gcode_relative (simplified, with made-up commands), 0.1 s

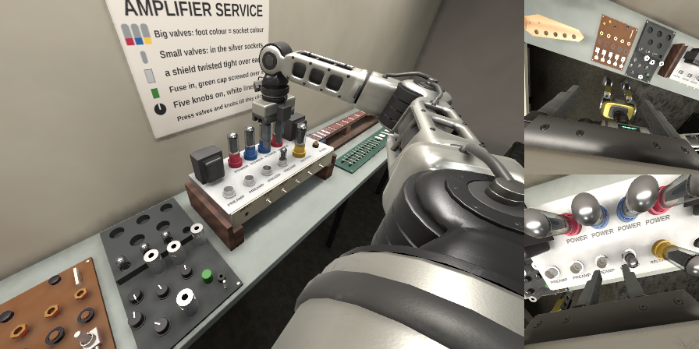R 418 -465 218, 0 0 -100, -9 -100 0, 37. L 373 155 578, 0 0 -100, 0 -100 0, 110. Base. Head -48 38. Camera 98 -64 497, 53 -59 -61, -74 -67 0

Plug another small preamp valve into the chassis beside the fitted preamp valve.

T1 G91 G1 X4.3 Y22.1 Z-5.7
